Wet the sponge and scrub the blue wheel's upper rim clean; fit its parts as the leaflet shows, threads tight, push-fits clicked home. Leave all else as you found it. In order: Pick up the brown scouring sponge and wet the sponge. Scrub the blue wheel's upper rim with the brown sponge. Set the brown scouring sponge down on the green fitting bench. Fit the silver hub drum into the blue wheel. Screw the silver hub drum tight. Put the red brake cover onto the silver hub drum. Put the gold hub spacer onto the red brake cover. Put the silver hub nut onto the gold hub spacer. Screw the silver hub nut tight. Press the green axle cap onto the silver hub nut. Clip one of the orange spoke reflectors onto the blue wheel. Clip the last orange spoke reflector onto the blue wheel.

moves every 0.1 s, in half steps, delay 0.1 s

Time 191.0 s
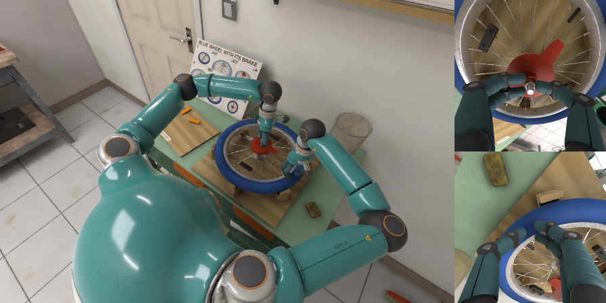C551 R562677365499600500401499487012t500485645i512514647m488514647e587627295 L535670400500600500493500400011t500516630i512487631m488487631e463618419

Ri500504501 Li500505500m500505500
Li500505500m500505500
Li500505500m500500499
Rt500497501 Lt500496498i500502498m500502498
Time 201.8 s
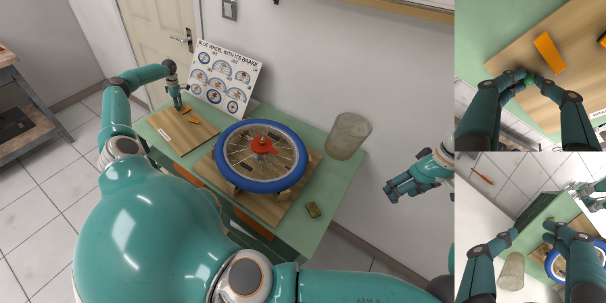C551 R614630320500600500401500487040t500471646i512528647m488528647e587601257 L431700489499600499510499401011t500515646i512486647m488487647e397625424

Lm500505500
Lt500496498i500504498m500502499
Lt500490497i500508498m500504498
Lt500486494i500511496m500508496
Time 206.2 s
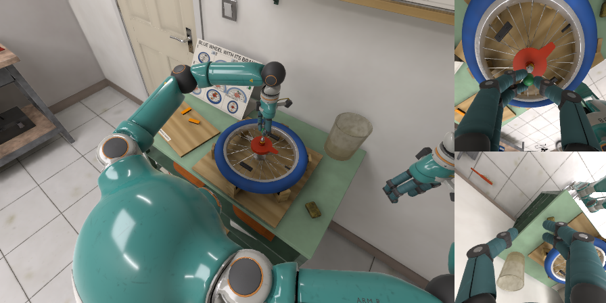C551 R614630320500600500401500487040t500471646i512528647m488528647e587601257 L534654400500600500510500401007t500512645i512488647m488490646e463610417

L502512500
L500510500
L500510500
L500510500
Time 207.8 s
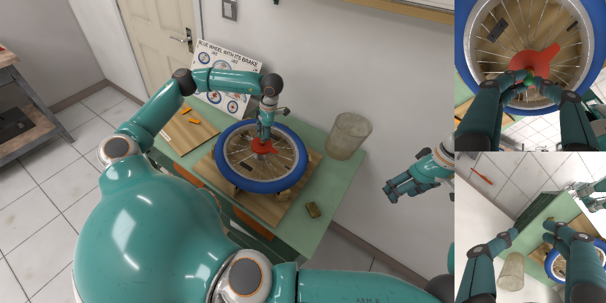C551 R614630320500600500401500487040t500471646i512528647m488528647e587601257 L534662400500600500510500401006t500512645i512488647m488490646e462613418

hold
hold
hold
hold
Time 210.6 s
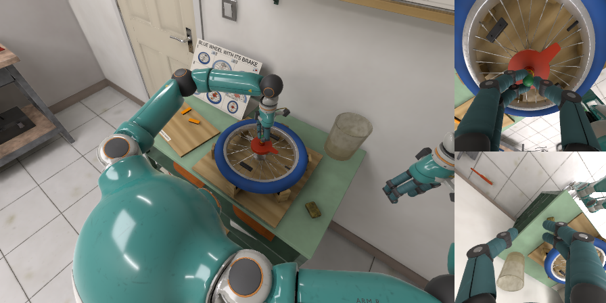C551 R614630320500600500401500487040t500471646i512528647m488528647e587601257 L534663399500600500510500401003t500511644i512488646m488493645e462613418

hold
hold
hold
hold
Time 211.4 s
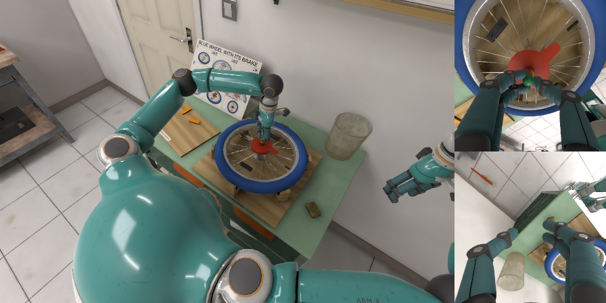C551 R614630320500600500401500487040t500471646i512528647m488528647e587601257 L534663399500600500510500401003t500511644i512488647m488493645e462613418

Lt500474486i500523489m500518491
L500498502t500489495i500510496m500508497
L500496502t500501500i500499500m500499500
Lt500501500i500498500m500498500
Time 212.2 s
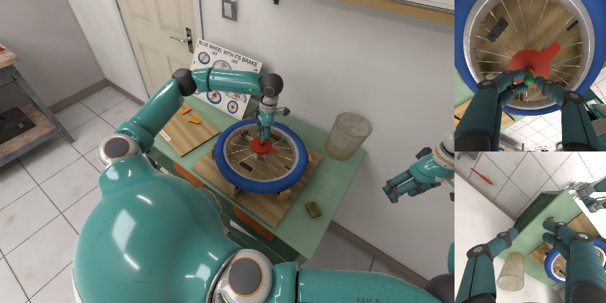C551 R614630320500600500401500487040t500471646i512528647m488528647e587601257 L534663400500600500510500401015t500517645i512482647m488487645e462613418

Lt500506501i500495500m500489501
Li500499500m500496501
hold
hold
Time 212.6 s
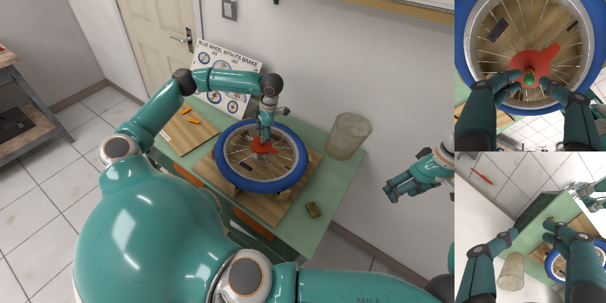C551 R614630320500600500401500487040t500471646i512528647m488528647e587601257 L534662400500600500510500401029t500523645i512478647m488478646e462613418

hold
hold
hold
hold
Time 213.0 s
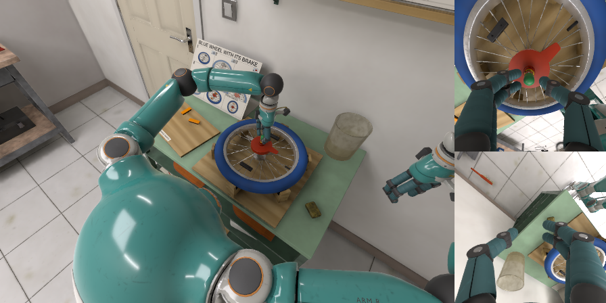C551 R614630320500600500401500487040t500471646i512528647m488528647e587601257 L534663400500600500510500401028t500523646i512478646m488478646e462613418

hold
L500480500t500501500i500499500m500499500
L496456502
L479434517500496500500
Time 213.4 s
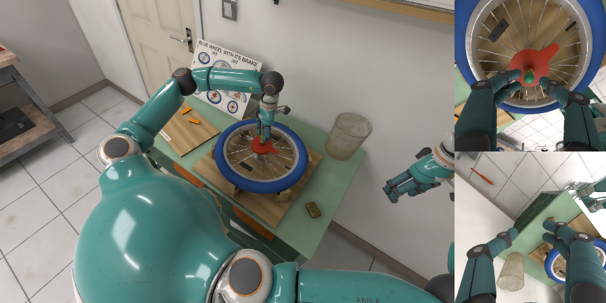C551 R614630320500600500401500487040t500471646i512528647m488528647e587601257 L534658400500600500510500401029t500524646i512477647m488477647e462611418

L459430537498490500500
L436466558500486500500
L422512572500484500500
L416538577500482500500
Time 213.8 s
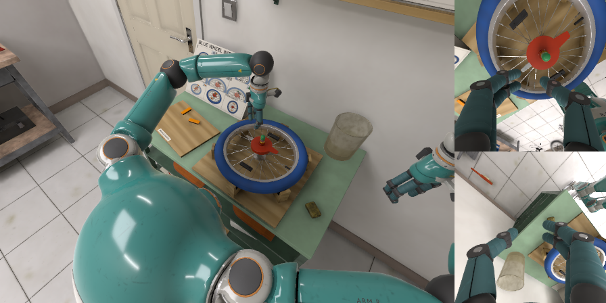C551 R614630320500600500401500487040t500471646i512528647m488528647e587601257 L521651411500600500520500402030t500524646i512477647m488477647e449608423

L416542577500482502500
L418544578500480502500
L420544576500480500500
L418544576500480500500e410508505
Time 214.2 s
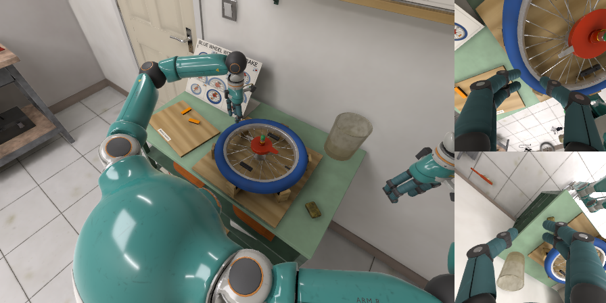C551 R614630320500600500401500487040t500471646i512528647m488528647e587601257 L502660428500600500535500406030t500524646i512477647m488477647e428613428

L418544576500482500500
L418544576500482500500
L418546576500480500500
L418542578500480500500
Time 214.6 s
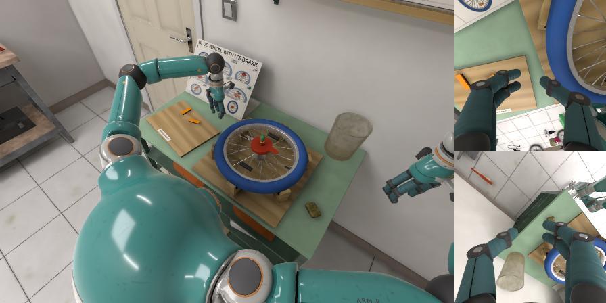C551 R614630320500600500401500487040t500471646i512528647m488528647e587601257 L484670445500600499548499412030t500524646i512477647m488477647e411615427

L418542578500480502500
L418544578502480500500
L418544578502482500500
L418544576500482500500
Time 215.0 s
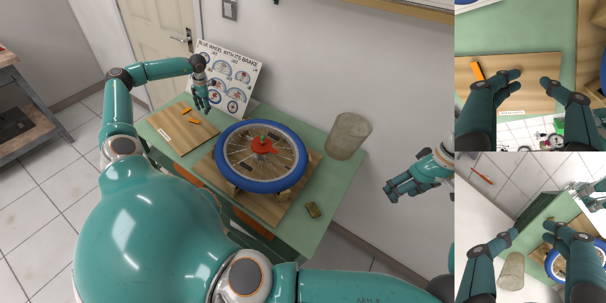C551 R614630320500600500401500487040t500471646i512528647m488528647e587601257 L465680462500600500560500420030t500524646i512477647m488477647e400617425

L420544576500482500500
L422542574502484500500
L426540570502486500500e494508500
L440530554500490500500
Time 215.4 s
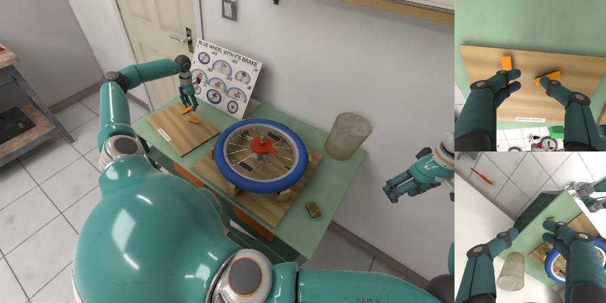C551 R614630320500600500401500487040t500471646i512528647m488528647e587601257 L447690478500600499570499428030t500524646i512477647m488477647e397620424

L461520535
L481510517502498500500
hold
hold
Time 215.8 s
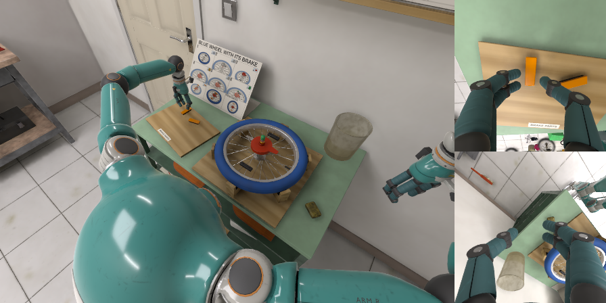C551 R614630320500600500401500487040t500471646i512528647m488528647e587601257 L442692483500600500572500430030t500524646i512477647m488477647e397621424

hold
hold
hold
hold
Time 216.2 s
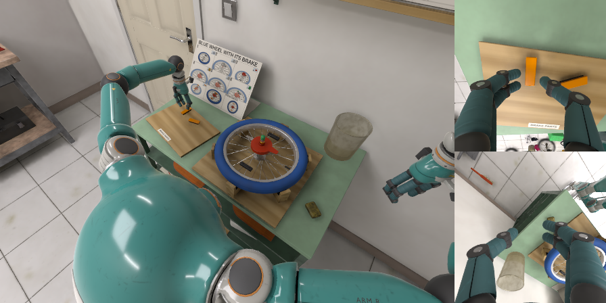C551 R614630320500600500401500487040t500471646i512528647m488528647e587601257 L442692483500600500572500430030t500524646i512477647m488477647e397621424

L502516500
L502530500500502500500
L502536500
L500534500
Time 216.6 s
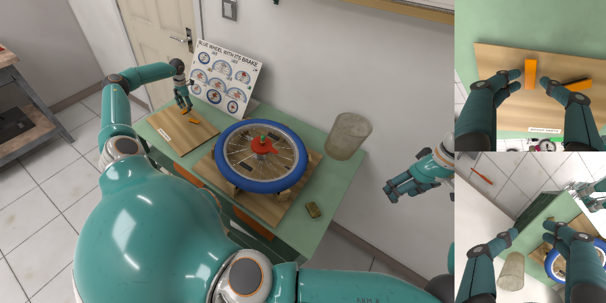C551 R614630320500600500401500487040t500471646i512528647m488528647e587601257 L442697483500600500571500430030t500524646i512477647m488477647e398623425

L500522500
hold
hold
Lt500496500i500504500m500504500
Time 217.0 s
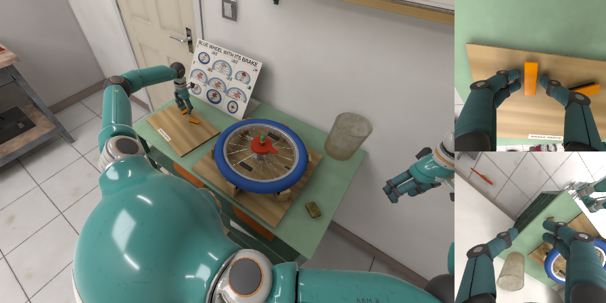C551 R614630320500600500401500487040t500471646i512528647m488528647e587601257 L442700483500600500571500429030t500524646i512477646m488477646e398624425

Lt500495500i500505500
Lt500495500m500504500
Lt500495500i500505500m500505500
Lt500495500i500505500m500505500
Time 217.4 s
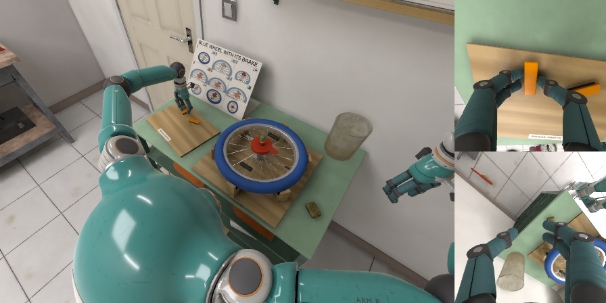C551 R614630320500600500401500487040t500471646i512528647m488528647e587601257 L442700483500600500571500429021t500519646i512482647m488479647e398624425

Lt500495500i500505500m500505500
Lt500501500i500499500m500506500
Lt500501499i500499499m500506499
Lm500507499
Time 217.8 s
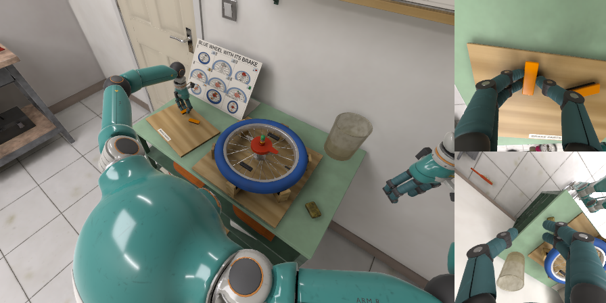C551 R614630320500600500401500487040t500471646i512528647m488528647e587601257 L442700483500600500571500429020t500518646i512482647m488481647e398624425

Lm500507499
Lt500497499i500502500m500503499
Lt500491497i500506498m500506497
Lt500487495i500510497m500510496
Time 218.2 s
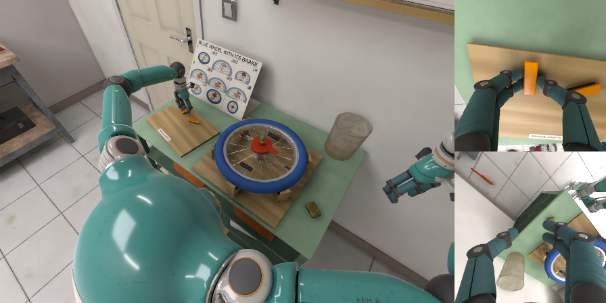C551 R614630320500600500401500487040t500471646i512528647m488528647e587601257 L442700483500600500571500429018t500517645i512483646m488482647e398624425

Lt500487495m500511496
hold
hold
L500478500t500489496i500510497
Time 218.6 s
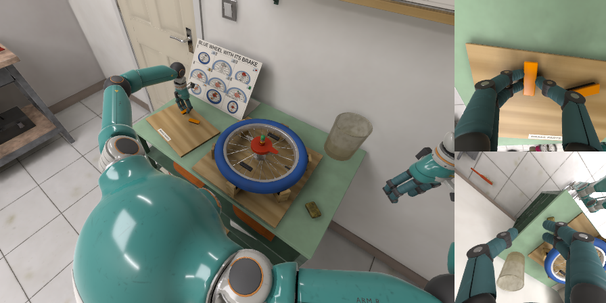C551 R614630320500600500401500487040t500471646i512528647m488528647e587601257 L442700483500600500571500429016t500516645i512483646m488483646e398624425

L506454496
L530434485500504500500
L557428468500512500500
L581440454500522500500
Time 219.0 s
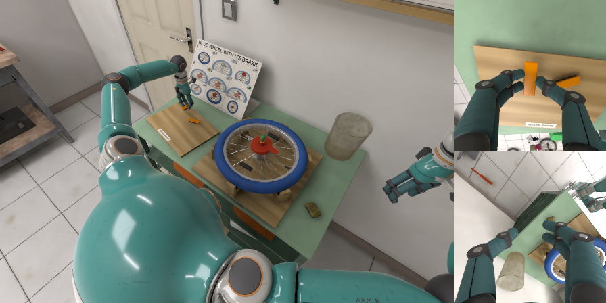C551 R614630320500600500401500487040t500471646i512528647m488528647e587601257 L449687479500600500568500427016t500517645i512484646m488483646e398620425

L598456445500532500500
L606464439500540500500
L606464441500546500500e556492512
L606464441500548500500
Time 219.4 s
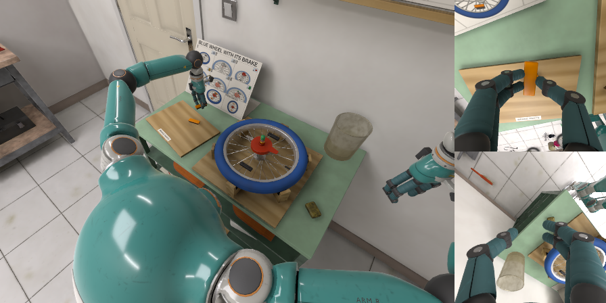C551 R614630320500600500401500487040t500471646i512528647m488528647e587601257 L471678467500600500544500410016t500517645i512484646m488483646e408618427

L606464439500548500500
L604468441500548500500
L604466441500548500500
L606464441500548500500
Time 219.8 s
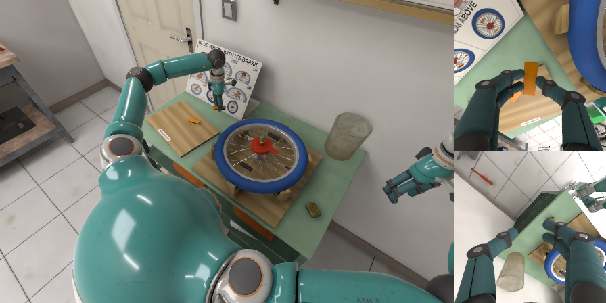C551 R614630320500600500401500487040t500471646i512528647m488528647e587601257 L495670454500600500508500400016t500517645i512484646m488483646e425617428

L606464441500548500500
L606464441500548500500
L604466441500548500500
L604466441500548498500
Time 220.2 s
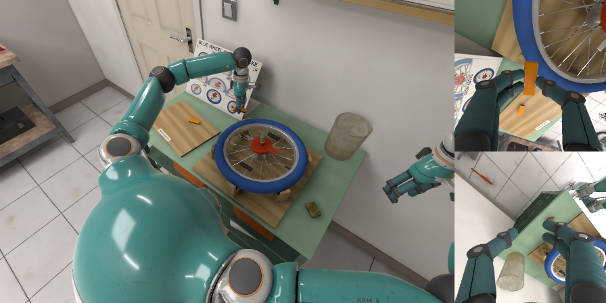C551 R614630320500600500401500487040t500471646i512528647m488528647e587601257 L518663441499600500471500404016t500517645i512484646m488483646e446615425

L604472443500548498500
L596504447500542500500
L579538454502536500500
L547552473502524498500
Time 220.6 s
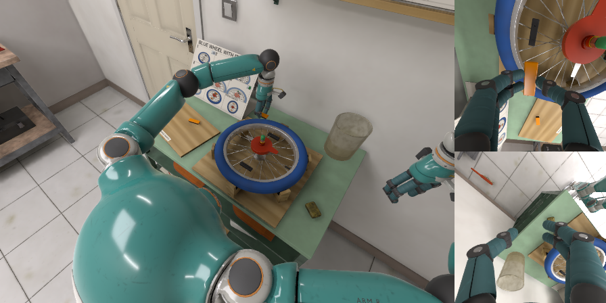C551 R614630320500600500401500487040t500471646i512528647m488528647e587601257 L539663429499600500442499419016t500517645i512484646m488483646e467616416

L516550492500514498500
L502530500
L500510500
L500500500
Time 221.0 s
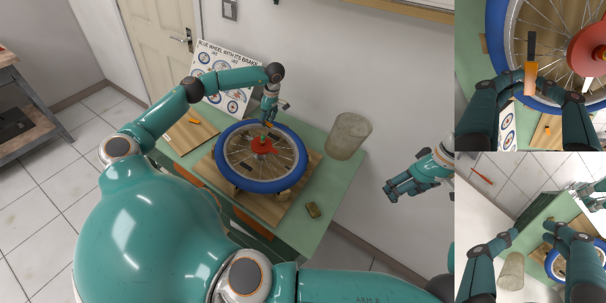C551 R614630320500600500401500487040t500471646i512528647m488528647e587601257 L541670428500600500436500423016t500517645i512484646m488483646e468619415

L498500500500500500500
hold
hold
hold
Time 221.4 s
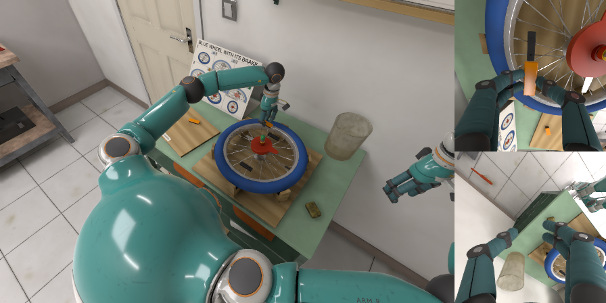C551 R614630320500600500401500487040t500471646i512528647m488528647e587601257 L541670428500600500436500423016t500517645i512484646m488483646e468619416

L512506490
L525512481500498500500i500510496m500509497
L533518473
L535520471500498500500
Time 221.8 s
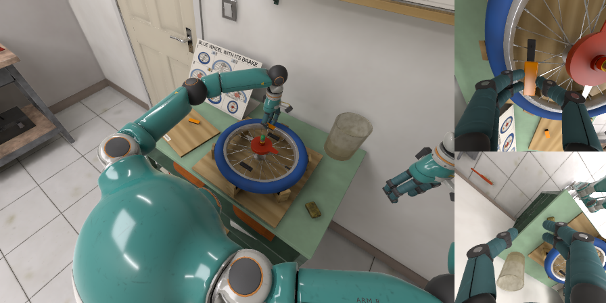C551 R614630320500600500401500487040t500471646i512528647m488528647e587601257 L546672424500600500437500422016t500517645i512484646m488483646e472620413

L527526477
L516526486
L506518494500498500500
L502506498
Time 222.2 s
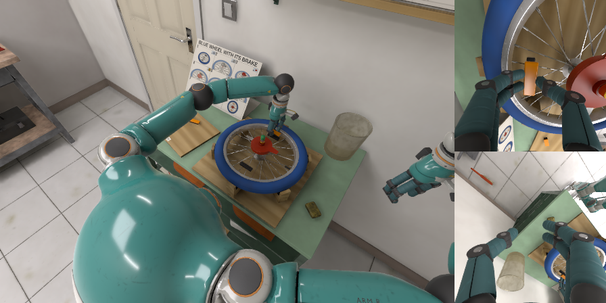C551 R614630320500600500401500487040t500471646i512528647m488528647e587601257 L550677421500600500438500421016t500517645i512484646m488483646e476623410

hold
hold
hold
L500504500
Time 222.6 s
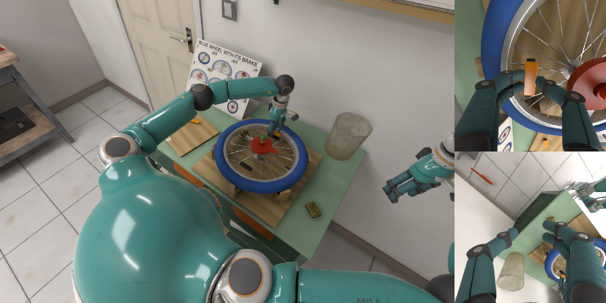C551 R614630320500600500401500487040t500471646i512528647m488528647e587601257 L550677421500600500438500421016t500517645i512484646m488483646e476623410

L500508500
L500508500
L500508500
L500508500
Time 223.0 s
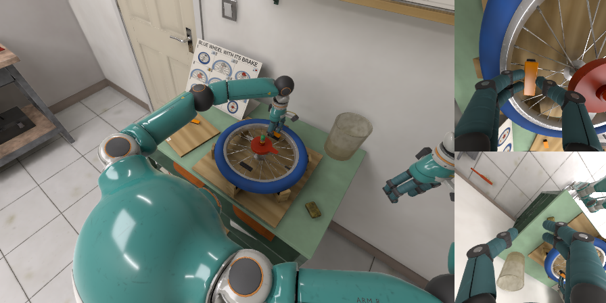C551 R614630320500600500401500487040t500471646i512528647m488528647e587601257 L550679421500600500438500421016t500517645i512484646m488483646e476623410

L500508500
L500500500
hold
hold
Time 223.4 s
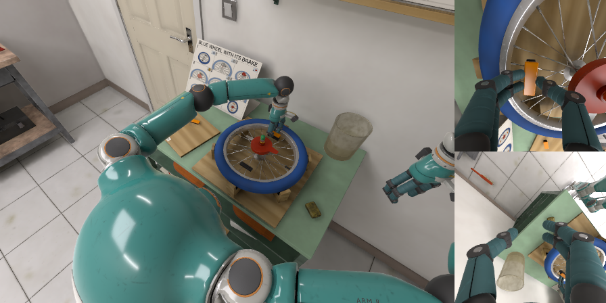C551 R614630320500600500401500487040t500471646i512528647m488528647e587601257 L550679421500600500438500421016t500517645i512484646m488483646e476623410

hold
hold
hold
L500480500
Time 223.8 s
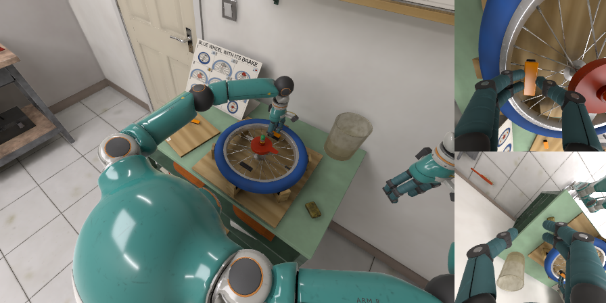C551 R614630320500600500401500487040t500471646i512528647m488528647e587601257 L550679421500600500438500421016t500517645i512484646m488483646e476623410

L498456500
L494426504
L486416512
L465452531
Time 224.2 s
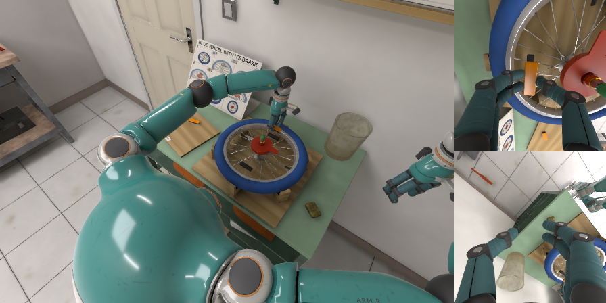C551 R614630320500600500401500487040t500471646i512528647m488528647e587601257 L549665422500600500438500421016t500517645i512484646m488483646e475616410

L449502542
L461534533
L486540512
L498526500
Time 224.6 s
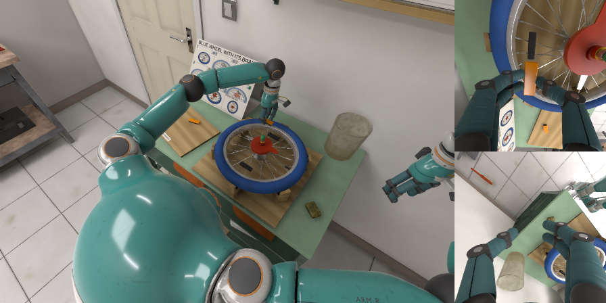C551 R614630320500600500401500487040t500471646i512528647m488528647e587601257 L541669428500600500438500421016t500517645i512484646m488483646e468619416

hold
L500500500
hold
hold
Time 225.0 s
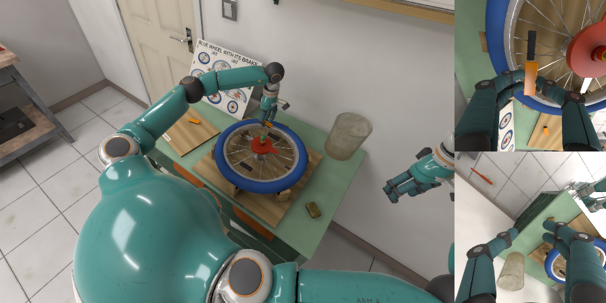C551 R614630320500600500401500487040t500471646i512528647m488528647e587601257 L541670428500600500438500421016t500517645i512484646m488483646e468619416

hold
hold
L512506490
L525512481
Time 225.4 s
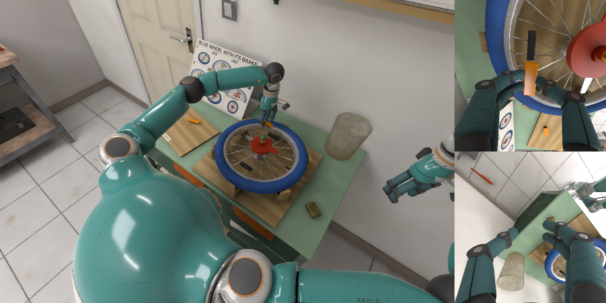C551 R614630320500600500401500487040t500471646i512528647m488528647e587601257 L542670427500600500438500421016t500517645i512484646m488483646e469619415

L535518473
L539522471
L531526477
L516526486
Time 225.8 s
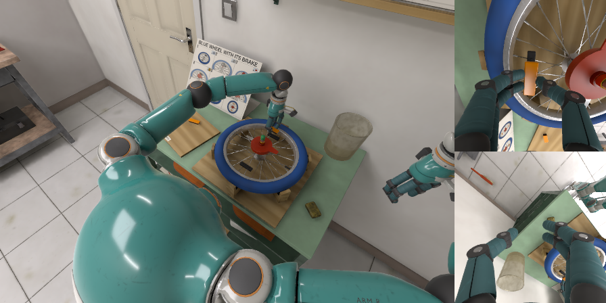C551 R614630320500600500401500487040t500471646i512528647m488528647e587601257 L549675422500600500438500421016t500517645i512484646m488483646e476622410

L506518494
hold
hold
hold
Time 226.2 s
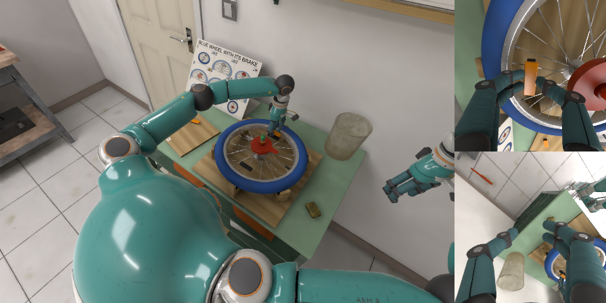C551 R614630320500600500401500487040t500471646i512528647m488528647e587601257 L550677421500600500438500421016t500517645i512484646m488483646e476623410

L500502500
L500506500
L500508500
L500508500
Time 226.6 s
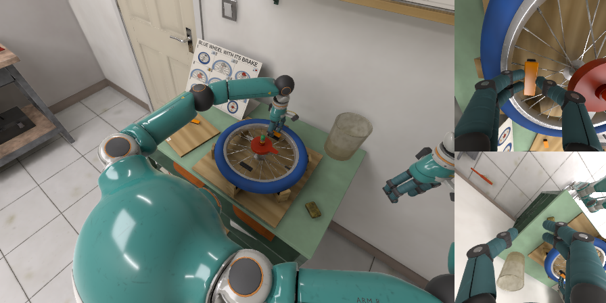C551 R614630320500600500401500487040t500471646i512528647m488528647e587601257 L550679421500600500438500421016t500517645i512484646m488483646e476623410

L500508500
L500508500
L500500500
hold
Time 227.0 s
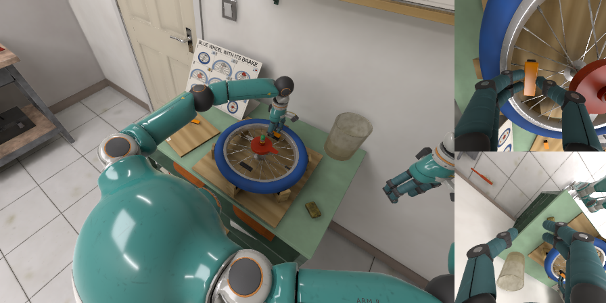C551 R614630320500600500401500487040t500471646i512528647m488528647e587601257 L550679421500600500438500421016t500517645i512484646m488483646e476623410

hold
hold
hold
hold
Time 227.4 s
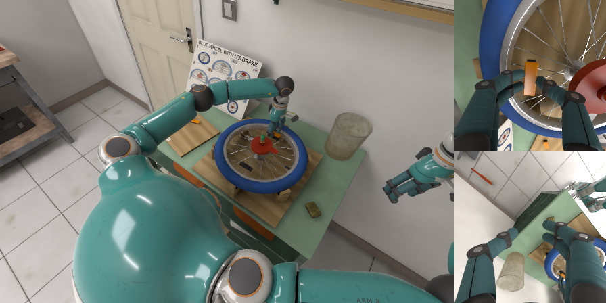C551 R614630320500600500401500487040t500471646i512528647m488528647e587601257 L550679421500600500438500421016t500517645i512484646m488483646e476623410

hold
L500502500i500510496m500508498
L502504498
L502506498
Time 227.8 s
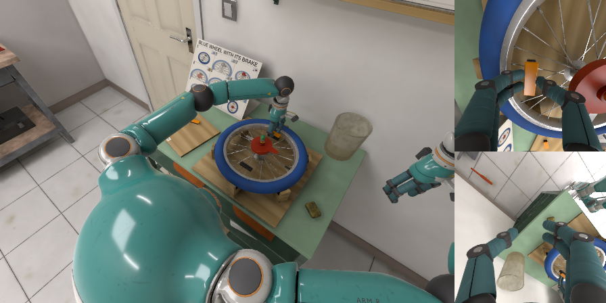C551 R614630320500600500401500487040t500471646i512528647m488528647e587601257 L550679421500600500438500421016t500517645i512484646m488483647e476623410

L502508500
L500506502
L500508500
L500508500
